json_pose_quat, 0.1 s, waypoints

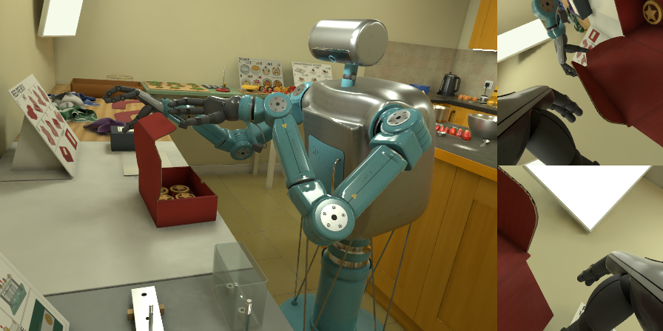R 739 -218 221, 86 20 -47, 46 11 88, 88, tips 15 -6 124, 21 96 127, 4 99 125. L 610 68 280, 97 20 -13, -22 97 -10, 82, tips 15 2 124, 21 -96 126, 4 -95 125. Base. Camera 784 923 458, -36 -88 -31, -93 35 10
{"right": {"position": [0.739, -0.218, 0.221], "rotation": [0.320, 0.531, 0.673, 0.404], "gripper": 0.088, "thumb": [0.015, -0.006, 0.124], "index": [0.021, 0.096, 0.127], "middle": [0.004, 0.099, 0.125]}, "left": {"position": [0.610, 0.068, 0.280], "rotation": [0.660, -0.115, 0.742, 0.035], "gripper": 0.082, "thumb": [0.015, 0.002, 0.124], "index": [0.021, -0.096, 0.126], "middle": [0.004, -0.095, 0.125]}, "base": [0.000, 0.000, 0.000]}

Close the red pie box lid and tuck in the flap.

{"right": {"position": [0.739, -0.217, 0.220], "rotation": [0.319, 0.529, 0.676, 0.402], "thumb": [0.016, -0.006, 0.124], "index": [0.021, 0.100, 0.125], "middle": [0.005, 0.099, 0.125]}, "left": {"position": [0.601, 0.087, 0.275], "rotation": [0.600, -0.250, 0.760, -0.015], "gripper": 0.090, "thumb": [0.015, 0.006, 0.124], "index": [0.021, -0.099, 0.126], "middle": [0.004, -0.099, 0.125]}}
